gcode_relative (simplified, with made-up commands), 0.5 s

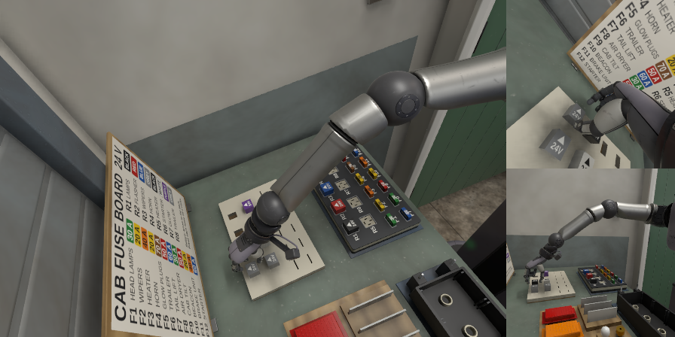R 692 -187 69, 0 0 -100, 100 2 0, 23, tips 12 15 104, 12 64 105, 5 36 62, -9 34 55. Base. Camera 643 93 737, -7 -64 -77, -92 33 -19

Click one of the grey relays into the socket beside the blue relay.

G91 G1 X0.2 Y0.0 Z-11.3 A0.0 B0.0 C0.0 S23.2
